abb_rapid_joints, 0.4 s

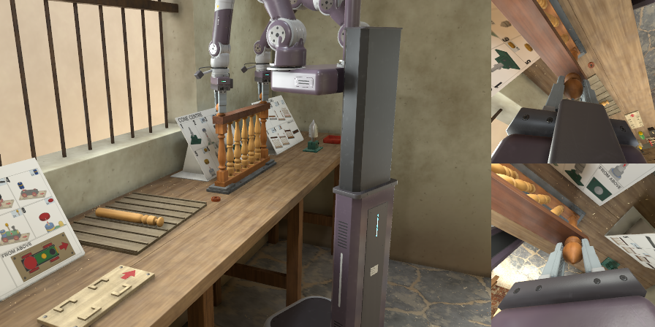R joints -8 39 28 76 -1 37 121, 505 -125 1144, -1 -1 -100, 93 -37 0, 34. L joints 11 22 29 118 -4 10 -119, 347 250 1145, 0 1 -100, -93 37 0, 34. Torso joints 987. Base. Camera -983 1287 1378, 73 -64 -26, -66 -75 -1
T_ROB_R: MoveAbsJ [-8.4,38.8,28.3,76.1,-1.2,37.3,121.0], vmax, fine, tool0;
T_ROB_R: g_MoveTo 33.9;
T_ROB_L: MoveAbsJ [11.5,22.1,29.5,117.8,-3.6,10.2,-119.4], vmax, fine, tool0;
T_ROB_L: g_MoveTo 33.8;
Set_torso [987.0];
Set_base [0.0,0.0,0.0];

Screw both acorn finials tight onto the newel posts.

T_ROB_R: MoveAbsJ [-8.4,38.7,28.3,76.2,-1.3,37.1,125.2], vmax, fine, tool0;
T_ROB_R: g_MoveTo 27.0;
T_ROB_L: MoveAbsJ [11.4,22.2,29.3,118.0,-3.4,10.2,-123.5], vmax, fine, tool0;
T_ROB_L: g_MoveTo 26.5;
Set_base [-0.1,-0.3,0.0];
